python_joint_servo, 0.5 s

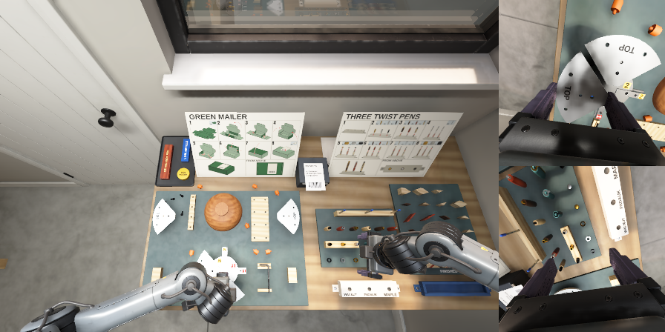R joints 8 77 -54 124 -55 -35 40, 220 -359 1029, 0 0 -100, -99 17 0, 94. L joints 2 32 -69 113 -61 -76 44, 110 85 954, 0 0 -100, 100 3 0, 85. Torso joints 785. Base. Head 0 69. Camera 216 0 1813, 36 0 -93, 0 -100 0
right.servo_j([0.137, 1.347, -0.945, 2.157, -0.968, -0.609, 0.690])
right.gripper.move(0.094)
left.servo_j([0.029, 0.552, -1.201, 1.964, -1.071, -1.325, 0.768])
left.gripper.move(0.085)
torso.move(0.785)
base.move(0.000, 0.000, 0.000)
head.move(0.001, 1.200)

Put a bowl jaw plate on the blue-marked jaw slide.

right.servo_j([0.137, 1.345, -0.946, 2.155, -0.968, -0.610, 0.689])
left.servo_j([0.133, 0.591, -1.361, 1.927, -0.892, -1.254, 0.702])
left.gripper.move(0.075)
